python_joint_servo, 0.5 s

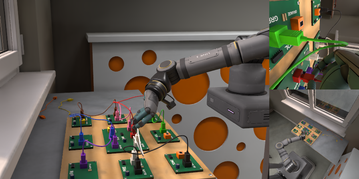R joints -81 78 -74 110 -31 -64 26, 547 262 853, 73 1 -68, 7 99 9, 3, tips 13 28 90, 16 49 92, 6 38 53. Torso joints 510. Base. Camera 672 1029 1133, -17 -96 -22, -98 17 -1
arm.servo_j([-1.422, 1.360, -1.294, 1.914, -0.539, -1.111, 0.455])
arm.gripper.move(0.003)
arm.move_thumb(0.013, 0.028, 0.090)
arm.move_index(0.016, 0.049, 0.092)
arm.move_middle(0.006, 0.038, 0.053)
torso.move(0.510)
base.move(0.000, 0.000, 0.000)

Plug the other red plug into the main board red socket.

arm.servo_j([-1.414, 1.372, -1.258, 1.913, -0.477, -1.092, 0.448])
arm.gripper.move(0.000)
arm.move_thumb(0.018, 0.048, 0.078)
arm.move_index(0.020, 0.029, 0.077)
arm.move_middle(0.006, 0.038, 0.052)
